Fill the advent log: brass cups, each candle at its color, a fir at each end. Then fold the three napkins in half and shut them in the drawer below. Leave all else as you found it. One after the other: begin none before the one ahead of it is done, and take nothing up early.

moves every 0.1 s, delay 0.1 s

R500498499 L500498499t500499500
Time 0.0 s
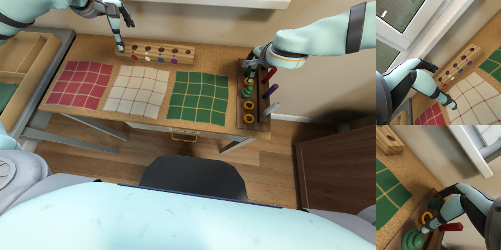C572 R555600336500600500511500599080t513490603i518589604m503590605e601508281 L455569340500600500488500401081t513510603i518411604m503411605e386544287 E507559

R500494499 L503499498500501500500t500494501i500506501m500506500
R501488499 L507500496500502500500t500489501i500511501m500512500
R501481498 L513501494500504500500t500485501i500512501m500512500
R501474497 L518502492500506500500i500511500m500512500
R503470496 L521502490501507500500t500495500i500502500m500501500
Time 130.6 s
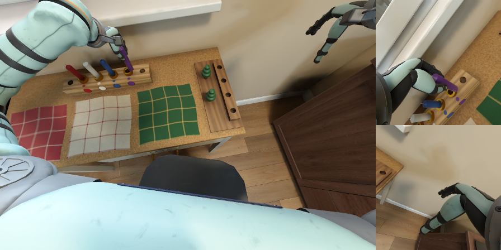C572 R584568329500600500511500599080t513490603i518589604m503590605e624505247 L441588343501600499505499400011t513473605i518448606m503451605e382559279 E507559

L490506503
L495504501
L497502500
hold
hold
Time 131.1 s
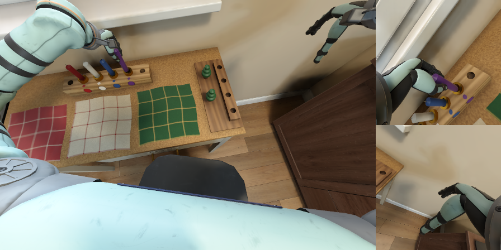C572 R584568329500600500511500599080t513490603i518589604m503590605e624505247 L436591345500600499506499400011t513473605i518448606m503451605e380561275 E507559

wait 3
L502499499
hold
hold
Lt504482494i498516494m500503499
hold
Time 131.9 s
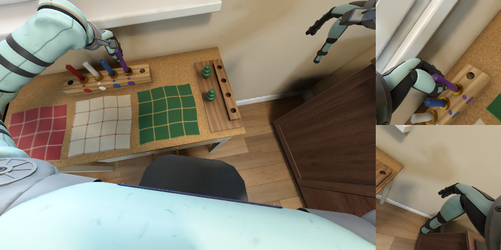C572 R584568329500600500511500599080t513490603i518589604m503590605e624505247 L436591346500600500506500400011t513473605i518448606m503451605e380561276 E507559

hold
L499498499501500499500
hold
L499499498502500498500
L499500498502500498500
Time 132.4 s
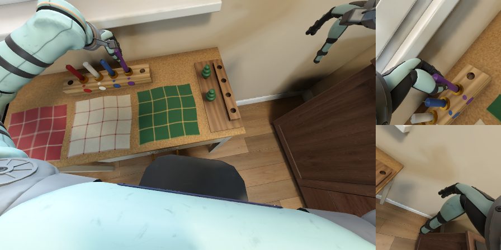C572 R584568329500600500511500599080t513490603i518589604m503590605e624505247 L436591346501600500506500400011t514473605i517448606m503452605e380561275 E507559

L499499498502500498500
L499499498502499498500t501482494i500515495m501501500
L499501498501500498500
L499502499
L499503499i500516494m500502499
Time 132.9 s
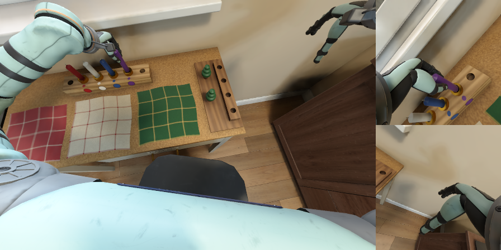C572 R584568329500600500511500599080t513490603i518589604m503590605e624505247 L436592345505600504506503400011t514473605i517447606m503451605e378562272 E507559

L500503499
L500504499
L500504499
L500503499
L500503499
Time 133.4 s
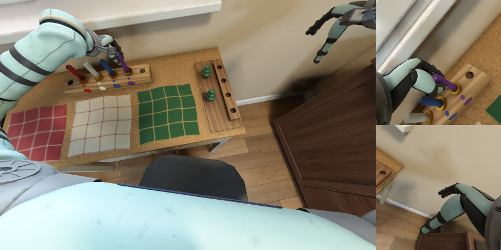C572 R584568329500600500511500599080t513490603i518589604m503590605e624505247 L435595345505600504506503400011t513473605i519448606m503451605e379563272 E507559

L500504499
L500504499
L500504499
L500504499
L500503499
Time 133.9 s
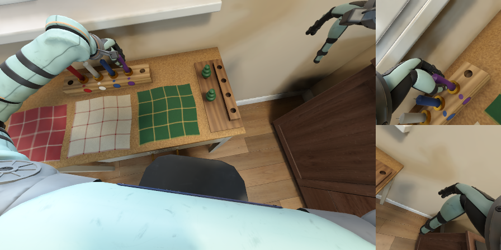C572 R584568329500600500511500599080t513490603i518589604m503590605e624505247 L435598345505600504506503400011t512473605i519448606m503451605e379565271 E507559

L500503499
L500502499
L500501499
hold
hold
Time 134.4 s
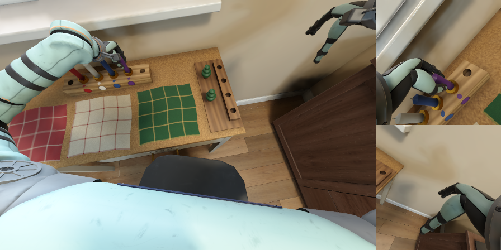C571 R584568329500600500511500599080t513490603i518589604m503590605e624505247 L435600346505600504506504400011t512473605i519448606m503451605e379566271 E507559

L500499500
hold
Lt504483494i497516494m501503499
hold
L500498499
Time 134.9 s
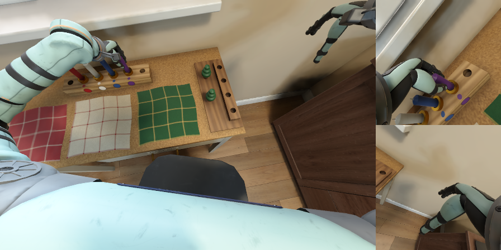C571 R584568329500600500511500599080t513490603i518589604m503590605e624505247 L436600346505600504506503400011t513473605i519448606m503451605e379566271 E507559

hold
hold
hold
hold
Lt500491498i500508498m500501500
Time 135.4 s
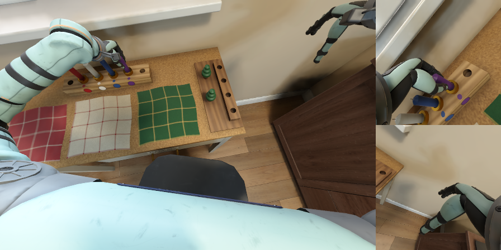C572 R584568329500600500511500599080t513490603i518589604m503590605e624505247 L436600346505600504506503400012t515474605i516448606m504451605e379566271 E507559

Lt499500500i500501500m500499500
Lt500501500i500499500
L500499499t500501500i500499500m500498500
Lt500502500i500498500m500497500
Lt500502500i499497500m500497500
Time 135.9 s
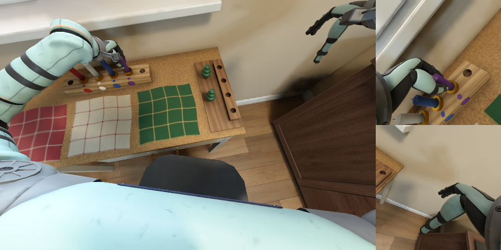C572 R584568329500600500511500599080t513490603i518589604m503590605e624505247 L436600346505600504506503400016t514476605i517446607m503450605e379566271 E507559

Lt499508499i500492499m500490500
Lt499511499i500489499m500487500
Lt499509499i501492499
Lt499505500
hold
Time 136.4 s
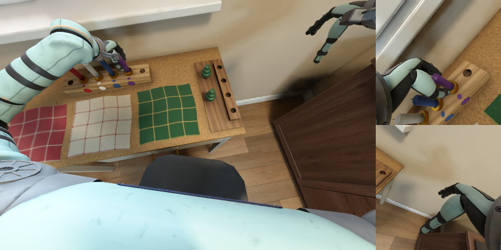C572 R584568329500600500511500599080t513490603i518589604m503590605e624505247 L436600346505600504506503400037t513486604i517435606m503437605e379566271 E507559

Li501500500m500499500
L500499499
L500500498
hold
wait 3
L501492499t500504500i500496500m500495500
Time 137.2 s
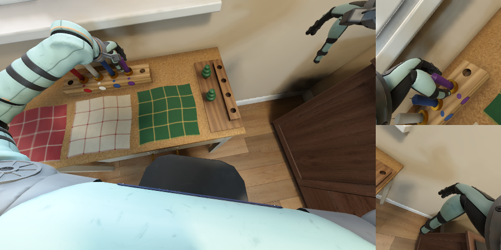C572 R584568329500600500511500599080t513490603i518589604m503590605e624505247 L436600345505600504506503400039t513487605i518435605m503435605e379567271 E507559

L502485499
L506479500i500496500m500496500
L511475500499501501500
L520473501498502503500
L529474500498505504500
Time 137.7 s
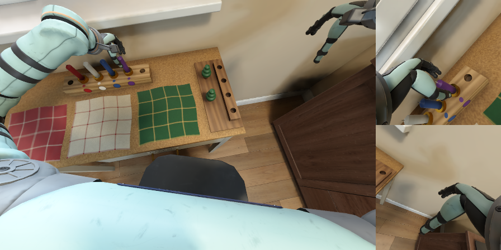C571 R584568329500600500511500599080t513490603i518589604m503590605e624505247 L438592346504600503505503400047t513490605i518431605m503431605e380562275 E507559

L535482495498509503500
L538492490499512501500
L539497487500514500500
L539499486500516500500
L539501486500516500500e521514515
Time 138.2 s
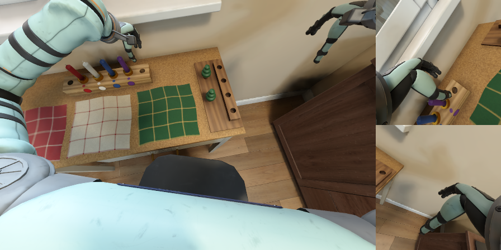C572 R584568329500600500511500599080t513490603i518589604m503590605e624505247 L457585343500600500487500401047t513490605i518431605m503431605e389561288 E507559

L539501486500515499500e523515515
L540500486500515499500e524512515
L540501485500516500500e525510515
L539501484500515500500e526509514
L538501483500513499500e527509513
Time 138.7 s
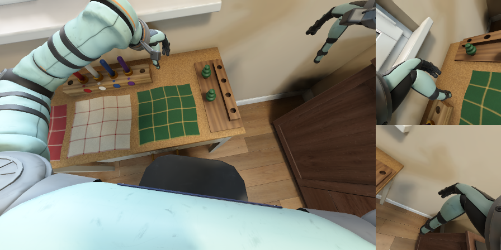C572 R584568329500600500511500599080t513490603i518589604m503590605e624505247 L480586335499600500458500409047t513490605i518431605m503431605e402567297 E507559

L538501481500511499500e528508512
L538501479499510499500e530507512
L537501479499509499500e531507510
L537502479500509500500
L536504480500508500500
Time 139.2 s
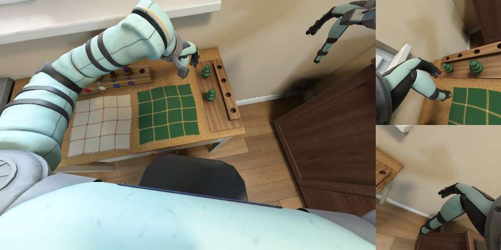C572 R584568329500600500511500599080t513490603i518589604m503590605e624505247 L501588325500600500440500420047t513491605i518431605m503431605e418571304 E507559

L535507482500507499500
L530513488500505499500
L523519494
L513520498
L505518499
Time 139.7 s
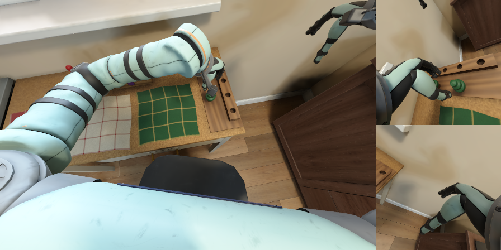C572 R584569329500600500511500599080t513490603i518589604m503590605e624505247 L519594318499600500431499427047t513491605i518431605m503431605e433575306 E507559

L501513499
L500508499
hold
hold
hold
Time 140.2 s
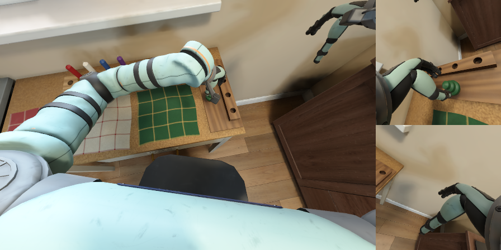C572 R584568329500600500511500599080t513490603i518589604m503590605e624505247 L521601318500600500431500427047t513491605i518431605m503431605e434580303 E507559

hold
L498499499
L497498499
hold
hold
hold
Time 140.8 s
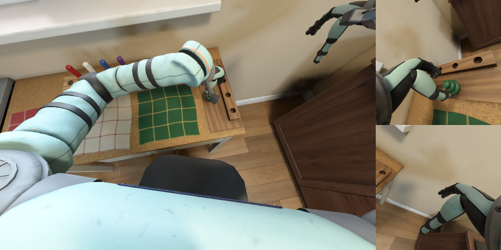C572 R584568329500600500511500599080t513490603i518589604m503590605e624505247 L521601318500600500431500427047t513491605i518431605m503431605e434580303 E507559

L499503499
L499507499
L499509500
L499511500
L499512499
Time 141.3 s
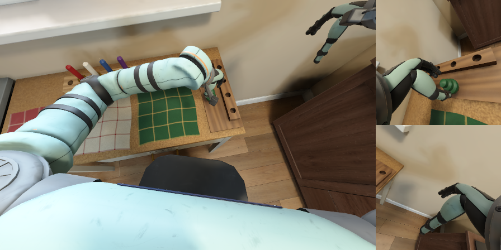C572 R584568329500600500511500599080t513490603i518589604m503590605e624505247 L521605318500600500431500427047t513491605i518431605m503431605e433582302 E507559

L499512499
L499508499
L499504499
hold
hold
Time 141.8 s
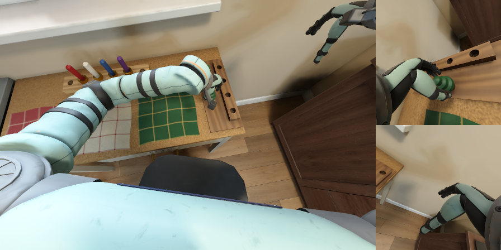C572 R584568329500600500511500599080t513490603i518589604m503590605e624505247 L521610318500600500431500427047t513491605i518431605m503431605e432585300 E507559

hold
Lt500494500i500505500m500505500
hold
Li500505500m500505500
Lt500495500i500505500m500505500
Lt500496500i500505500m500505500
Lt500496500i500506500m500505500
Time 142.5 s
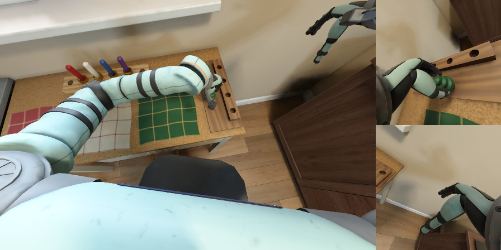C572 R584568329500600500511500599080t513490603i518589604m503590605e624505247 L521610318500600500431500427036t513485605i518436606m503436605e432585300 E507559

Lt500495500i500506500m500505500
Lt500495500i500506500m500505500
Lt500499500i500501500m500505500
Lm500505500
Lt500495499i500504499m500501500
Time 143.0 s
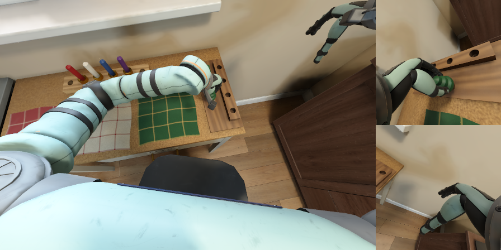C572 R584568329500600500511500599080t513490603i518589604m503590605e624505247 L521610318500600500431500427026t513481605i518442606m503443605e432585300 E507559

Lt501489497i499508498m500501499
Lt501486497i499509498m500502499
Lt501488497
Lm500503499
Li500509498
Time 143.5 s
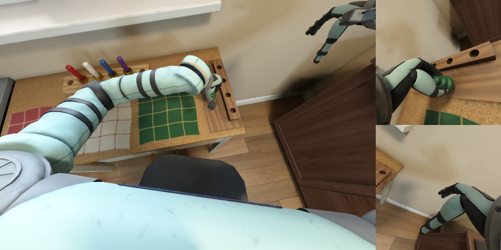C572 R584568329500600500511500599080t513490603i518589604m503590605e624505247 L521610318500600500431500427024t513480605i518443606m503444605e432585300 E507559

hold
Lt500488498
hold
L499496500t501487497m501504498
L499490500i499510498
